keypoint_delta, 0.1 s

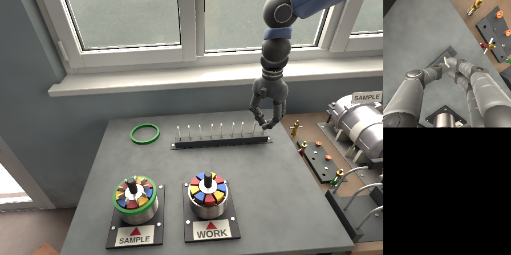R 241 498 630, 5 100 0, 75 -4 -66, 0, tips 0 -10 176, 15 8 179, -15 8 178. Base. Camera 593, -2 63 77, 100 4 0

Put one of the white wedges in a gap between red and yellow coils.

R501501500t500522488i500482491m500484492 B500500500
